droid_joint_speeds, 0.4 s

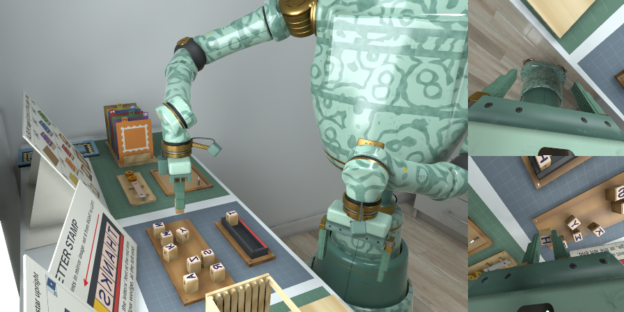R joints 45 62 -66 101 91 -88 -73, 403 -357 859, 0 1 -100, 70 72 1, 23. L joints 12 -3 -35 98 53 -135 86, 345 42 819, 0 0 -100, 0 -100 0, 110. Torso joints 398. Base. Camera 1010 177 1315, -78 -49 -39, -54 84 2

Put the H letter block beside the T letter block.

[-0.01, -0.12, -0.12, 0.44, -0.13, -0.21, 2.28, 0.84, 0.00, 0.00, 0.00, 0.00, 0.00, 0.00, 0.00, 0.00, 0.000, 0.000, 0.000, 0.000]
